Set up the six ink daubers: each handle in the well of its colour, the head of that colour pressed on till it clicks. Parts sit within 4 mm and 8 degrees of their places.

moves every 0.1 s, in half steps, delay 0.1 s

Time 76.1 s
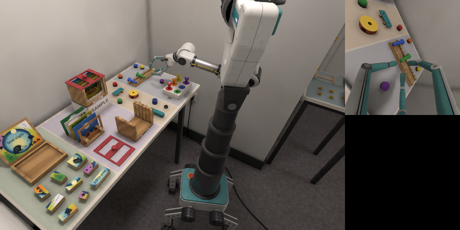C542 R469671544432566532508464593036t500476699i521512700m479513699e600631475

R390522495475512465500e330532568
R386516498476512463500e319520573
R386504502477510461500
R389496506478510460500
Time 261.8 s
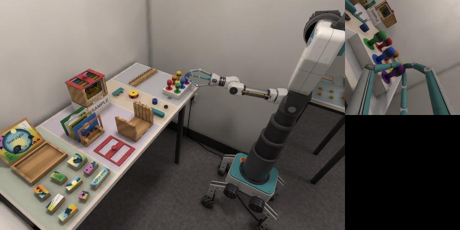C542 R527671535403497523521450584019t500483700i506505700m483516699e680664482

R502526501
R502530501
hold
Rt500530488i462476478m533475484
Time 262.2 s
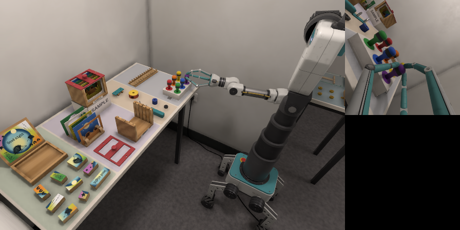C542 R527671535403495523522450584020t500483700i507506701m483516699e680664483

hold
hold
R502516501t500515495i480487491m517486494
R502504501t500499500i500499500m500499500
R502498501t500499500i501500500m499500500
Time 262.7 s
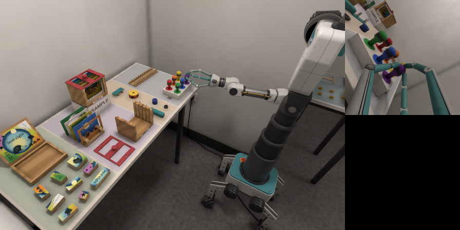C542 R527671535403496522521450584022t500483700i508507701m483517700e680664483

R502494501t500498500i501500500m499500500
R500492500t500498500i500500499m498500500
Rt500498500i501500500m498501500
R501494498t500492500i510505499m492502500
